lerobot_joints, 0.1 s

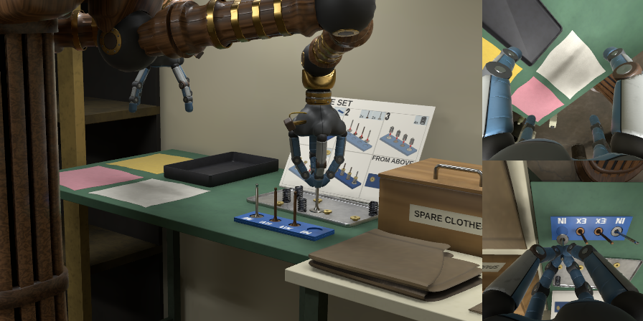R joints 79 101 -104 127 90 -73 3, 510 -409 974, 0 -1 -100, 71 70 0, 1, tips 0 -10 179, 10 0 179, 0 11 179, -11 0 179. L joints -60 92 82 119 -95 -96 31, 586 199 1095, 0 0 -100, 0 -100 0, 195, tips 0 110 179, 110 0 179, 0 -110 179, -110 0 179. Torso joints 330. Base. Camera -951 -1441 1377, 74 64 -20, 66 -75 0
{"right_j1.pos": 78.6, "right_j2.pos": 100.5, "right_j3.pos": -103.6, "right_j4.pos": 127.2, "right_j5.pos": 89.7, "right_j6.pos": -73.0, "right_j7.pos": 2.7, "right_grip.pos": 1, "right_thumb_x.pos": 0.0, "right_thumb_y.pos": -10.2, "right_thumb_z.pos": 179.2, "right_index_x.pos": 9.8, "right_index_y.pos": 0.3, "right_index_z.pos": 178.7, "right_middle_x.pos": -0.3, "right_middle_y.pos": 10.5, "right_middle_z.pos": 179.4, "right_ring_x.pos": -11.4, "right_ring_y.pos": 0.1, "right_ring_z.pos": 178.8, "left_j1.pos": -60.4, "left_j2.pos": 92.0, "left_j3.pos": 81.7, "left_j4.pos": 119.1, "left_j5.pos": -95.4, "left_j6.pos": -96.5, "left_j7.pos": 30.6, "left_grip.pos": 100, "left_thumb_x.pos": 0.0, "left_thumb_y.pos": 109.7, "left_thumb_z.pos": 178.9, "left_index_x.pos": 109.8, "left_index_y.pos": 0.0, "left_index_z.pos": 178.8, "left_middle_x.pos": 0.0, "left_middle_y.pos": -109.8, "left_middle_z.pos": 178.8, "left_ring_x.pos": -109.8, "left_ring_y.pos": 0.0, "left_ring_z.pos": 178.8, "t1.pos": 330.3, "forward.pos": 0.0, "left.pos": 0.0, "turn_left.pos": 0.0}

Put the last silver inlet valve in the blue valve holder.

{"right_j1.pos": 79.0, "right_j2.pos": 99.4, "right_j3.pos": -104.9, "right_j4.pos": 127.6, "right_j5.pos": 88.2, "right_j6.pos": -72.7, "right_j7.pos": 3.0, "right_grip.pos": 0, "right_thumb_x.pos": 0.0, "right_thumb_y.pos": 1.0, "right_thumb_z.pos": 172.7, "right_index_x.pos": -2.6, "right_index_y.pos": -0.2, "right_index_z.pos": 171.4, "right_middle_x.pos": -0.9, "right_middle_y.pos": -5.9, "right_middle_z.pos": 169.1, "right_ring_x.pos": 3.3, "right_ring_y.pos": 0.1, "right_ring_z.pos": 170.0, "left_j1.pos": -60.4, "left_j2.pos": 91.9, "left_j3.pos": 81.7, "left_j4.pos": 119.1, "left_j5.pos": -95.4, "left_j6.pos": -96.4, "left_j7.pos": 30.6, "left_grip.pos": 100, "left_thumb_x.pos": 0.0, "left_thumb_y.pos": 109.7, "left_thumb_z.pos": 178.9, "left_index_x.pos": 109.8, "left_index_y.pos": 0.0, "left_index_z.pos": 178.8, "left_middle_x.pos": 0.0, "left_middle_y.pos": -109.8, "left_middle_z.pos": 178.8, "left_ring_x.pos": -109.8, "left_ring_y.pos": 0.0, "left_ring_z.pos": 178.8, "t1.pos": 330.4, "forward.pos": 0.1, "left.pos": 0.1, "turn_left.pos": 0.0}
